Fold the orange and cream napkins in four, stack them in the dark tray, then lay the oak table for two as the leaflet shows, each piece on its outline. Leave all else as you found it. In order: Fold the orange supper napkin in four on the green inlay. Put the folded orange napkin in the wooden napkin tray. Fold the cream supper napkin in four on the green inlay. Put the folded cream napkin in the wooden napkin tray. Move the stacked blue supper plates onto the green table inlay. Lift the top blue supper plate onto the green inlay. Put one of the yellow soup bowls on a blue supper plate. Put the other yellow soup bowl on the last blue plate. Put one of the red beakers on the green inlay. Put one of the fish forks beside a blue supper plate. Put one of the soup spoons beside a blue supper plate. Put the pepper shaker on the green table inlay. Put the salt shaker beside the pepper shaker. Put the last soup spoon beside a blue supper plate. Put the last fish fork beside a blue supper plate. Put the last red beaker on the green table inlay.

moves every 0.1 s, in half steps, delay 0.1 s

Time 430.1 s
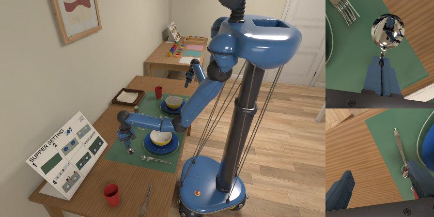C535 R557708648482597516454506412092e588680567 L442721464500600500410500456006e521671457

L515490546500534500500
L514490544500532500500
L514490544500532500500
L516490543500534500500
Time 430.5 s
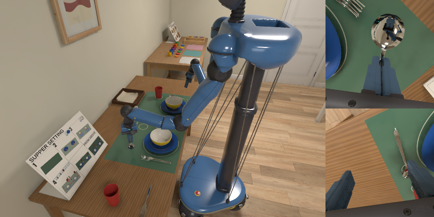C535 R557708648482597516454506412092e588680567 L445718474500600500402500480006e523672460

L515490541500534500500
L515490541500532500500
L515492541501532498500
L515494541501534498500
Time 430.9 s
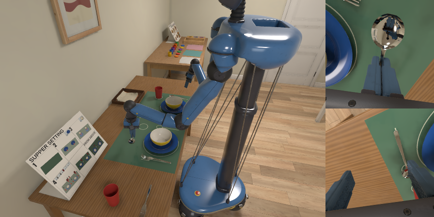C535 R557708648482597516454506412092e588680567 L448716484499600499400499506006e524672463

L515494541500534500500
L515494541500532500500
L515496541500532500500
L515496541500534500500
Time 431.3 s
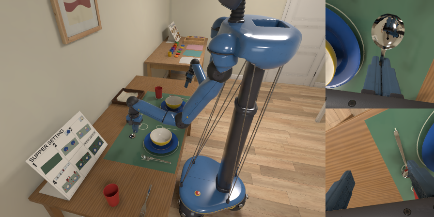C535 R557708648482597516454506412092e588680567 L452715493500600500405500532006e525672467

L517498541500534500500
L517498541502532499500
L522498542502532499500
L524500541500534500500
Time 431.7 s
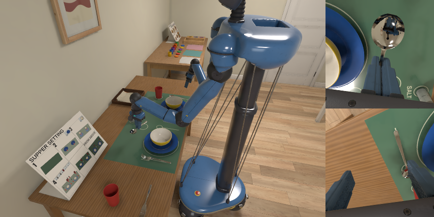C535 R557708648482597516454506412092e588680567 L455715502500600500417500555006e526672470

L526500543500534500500
L528500542500532500500
L532500541500532500500
L534500541500534500500
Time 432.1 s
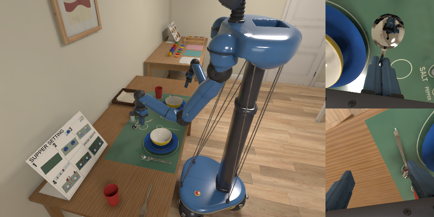C535 R557708648482597516454506412092e588680567 L461715512500600500434500575006e528672473

L533502539502534499500
L537502538502534499500
L539502535500532500500
L540502533500532500500
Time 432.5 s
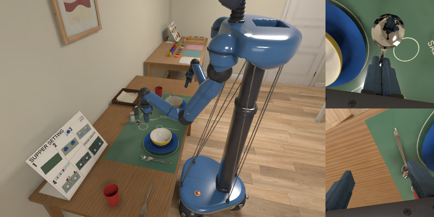C535 R557708648482597516454506412092e588680567 L468715520500600500453500588006e532673475

L541502530500534500500
L541502528500534500500
L542504526500532500500
L547506520502532499500
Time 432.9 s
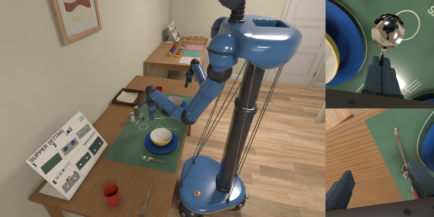C535 R557708648482597516454506412092e588680567 L478716528500600500480500598006e536674476

L558514515502534499500
L570524512500534500500
L574536507500532500500
L568542500500530500500
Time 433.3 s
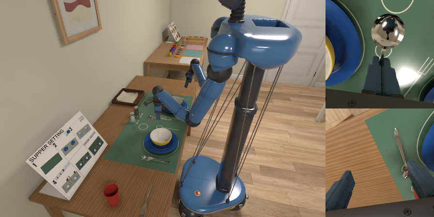C535 R557708648482597516454506412092e588680567 L489718532500600500503500600006e543676474

L553550496500524500500
L536554494500514500500
L521546492499506498500
L509530495
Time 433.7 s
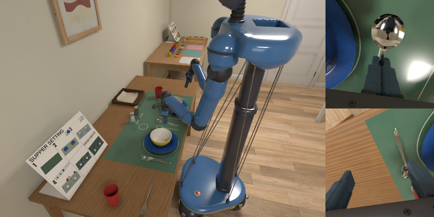C535 R557708648482597516454506412092e588680567 L503730531499600500524500597006e551679468

L504516499502500499500
L502504499
hold
hold
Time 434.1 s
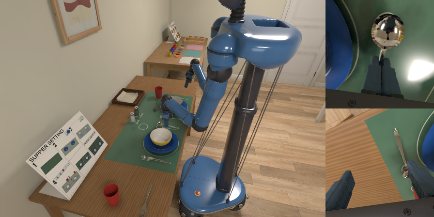C535 R557708648482597516454506412092e588680567 L504735531500600500525500597006e552679467

L500500500
L500502500
L500506500
L500510500
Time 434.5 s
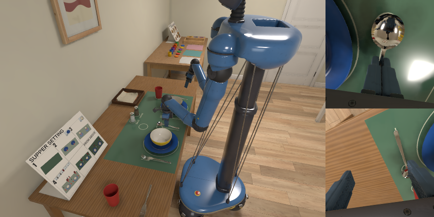C535 R557708648482597516454506412092e588680567 L504735531500600500525500597006e552679467

L500510500498502501500
L501510502
L501510502
L500510500
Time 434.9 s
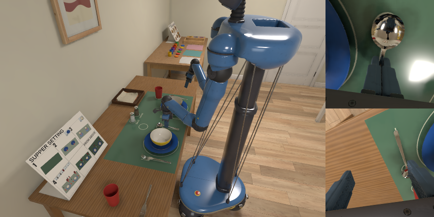C535 R557708648482597516454506412092e588680567 L504738531500600499526501597006e552679467

L500508500
hold
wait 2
L500500500500500500510
L500500500500500500507
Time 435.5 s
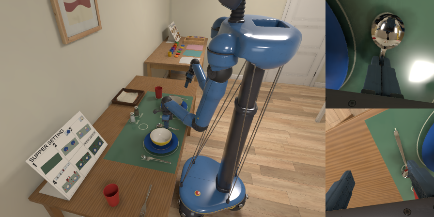C535 R557708648482597516454506412092e588680567 L504739531500600499526501597006e552679467

hold
hold
L501500498500500500504
hold
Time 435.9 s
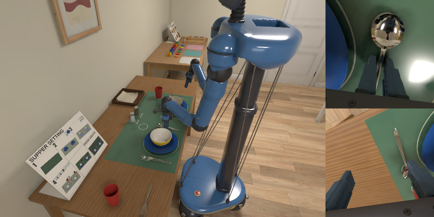C535 R557708648482597516454506412092e588680567 L504739531500600499526501597016e552679467

L500500500
hold
hold
hold
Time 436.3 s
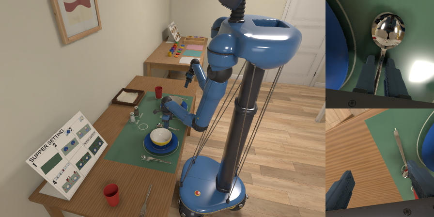C535 R557708648482597516454506412092e588680567 L504739531500600499526501597020e552679467

L500498500500500500504
hold
L500500500
hold
hold
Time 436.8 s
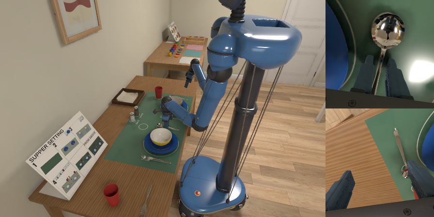C535 R557708648482597516454506412092e588680567 L504739531500600499526501597024e552679467

hold
L500484500
L500468500
L500448500501498502500
L496430495503496503500
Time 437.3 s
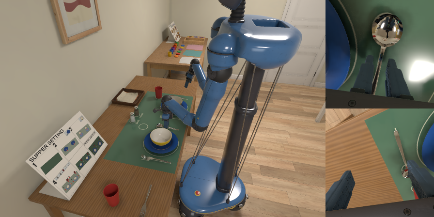C535 R557708648482597516454506412092e588680567 L504737531500600500526500597024e552679467

L484424479506488509500
L468426459510480514500
L457440441513476517500
L454458430512474515500
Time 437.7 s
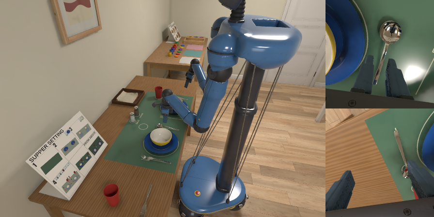C535 R557708648482597516454506412092e588680567 L500719527493600504517497598024e553680464

L461478424506474509500
L466494422501472504500
L469500417501470502500
L469498415500470500500
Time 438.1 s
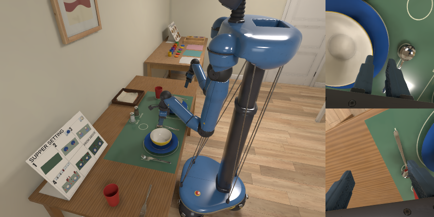C535 R557708648482597516454506412092e588680567 L492714510484598508497491600024e559681456

L469500411500470500500
L468500407500470500500
L470500407500470500500
L471500408500470500500
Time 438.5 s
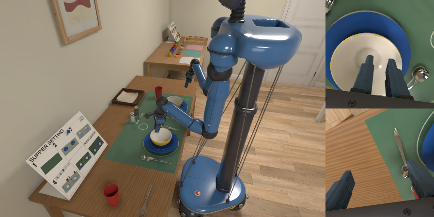C535 R557708648482597516454506412092e588680567 L485713490483598505475490596024e562681453

L471500410500470500500
L473500410499470498500
L477502409499470496500
L482504410499472496503
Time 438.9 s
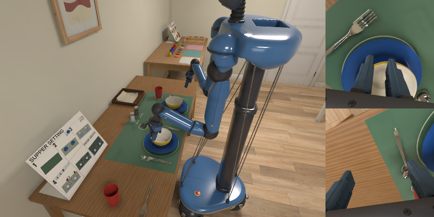C535 R557708648482597516454506412092e588680567 L479713470483598503453489588024e563681453

L485506409499472496500
L489508408501470496500
L494510408501470496500
L496510408501470496503
